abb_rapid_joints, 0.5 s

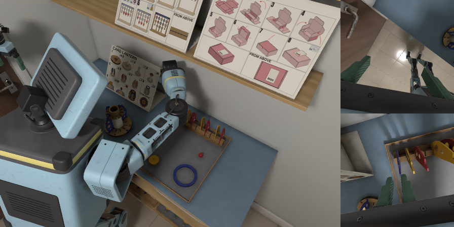R joints 110 31 -91 57 -89 89 47, 634 -285 192, 0 2 -100, -36 -93 -2, 18. L joints 167 66 -114 100 -63 115 -145, 377 414 463, 0 1 -100, 0 -100 -1, 110. Torso joints 463. Base. Camera -287 -538 1157, 63 17 -76, 26 -97 0
T_ROB_R: MoveAbsJ [109.6,31.0,-90.8,57.2,-88.6,88.9,47.4], vmax, fine, tool0;
T_ROB_R: g_MoveTo 17.6;
T_ROB_L: MoveAbsJ [166.9,66.5,-113.9,100.0,-63.1,115.5,-145.1], vmax, fine, tool0;
T_ROB_L: g_MoveTo 110.0;
Set_torso [462.8];
Set_base [0.0,0.0,0.0];

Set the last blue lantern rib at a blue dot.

T_ROB_R: MoveAbsJ [108.5,30.3,-91.5,54.6,-89.5,88.0,45.4], vmax, fine, tool0;
Set_base [-0.1,-0.1,0.0];
